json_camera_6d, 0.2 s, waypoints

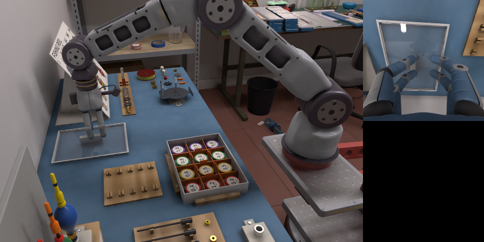R -265 28 911, 2 84 54, 30 51 -81, 28, tips 19 -22 146, 18 22 147, -18 22 146, -18 -22 147. Camera 583, 0 -84 -54
{"arm": {"position": [-0.265, 0.028, 0.911], "rotation": [0.955, -0.173, 0.241, 0.296, 0.509, -0.808], "gripper": 0.028, "thumb": [0.019, -0.022, 0.146], "index": [0.018, 0.022, 0.147], "middle": [-0.018, 0.022, 0.146], "ring": [-0.018, -0.022, 0.147]}}

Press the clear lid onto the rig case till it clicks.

{"arm": {"position": [-0.291, 0.020, 0.927], "rotation": [0.973, -0.129, 0.189, 0.229, 0.521, -0.822], "gripper": 0.028, "thumb": [0.019, -0.022, 0.146], "index": [0.018, 0.022, 0.147], "middle": [-0.018, 0.022, 0.146], "ring": [-0.018, -0.022, 0.147]}}
